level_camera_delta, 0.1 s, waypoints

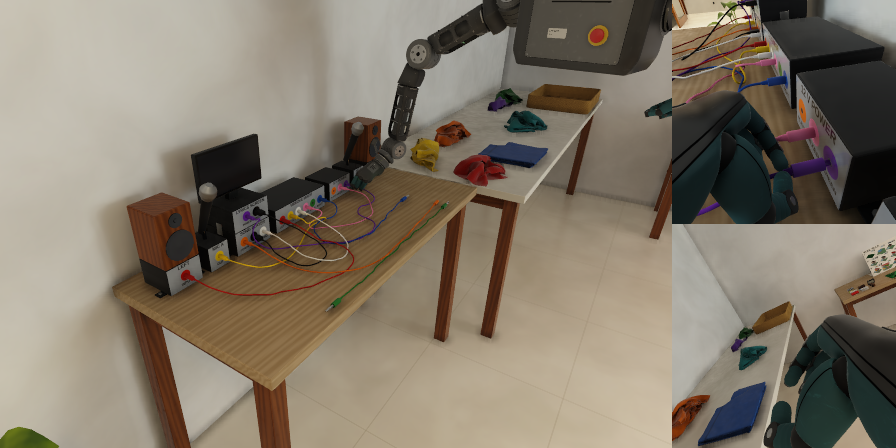R 1009 358 1466, -51 44 74, 76 -15 63, 9, tips 18 30 106, 18 64 108, 7 43 75, -10 40 66. L 65 696 1645, -46 86 22, 54 7 84, 0, tips 17 -36 106, 19 -53 108, 7 -45 66, -10 -41 59. Base. Camera 726, 0 46 89, 100 1 0

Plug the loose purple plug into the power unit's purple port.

R500501500500500500501t500500500i499500500m500500500r500500499 L497499503500500500500t501492497i501507497m500500498r500499499 B500500500
